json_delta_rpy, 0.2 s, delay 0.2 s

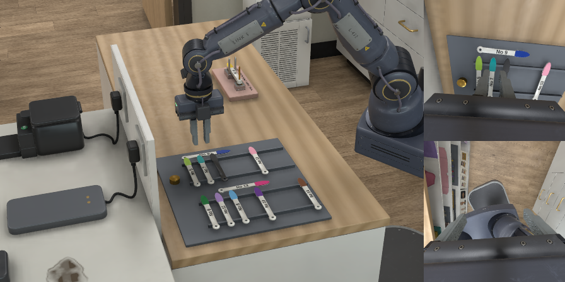R 251 -169 281, 0 0 -100, -31 -95 0, 110. L 364 584 81, 0 -1 -100, -54 -84 1, 18. Base. Camera -666 1672 1000, 57 -63 -53, -75 -66 -2

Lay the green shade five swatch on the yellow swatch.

{"right": {"position": {"x": -0.1, "y": 0.4, "z": 0.1}}, "left": {"position": {"x": -11.3, "y": 20.8, "z": -13.9}}}
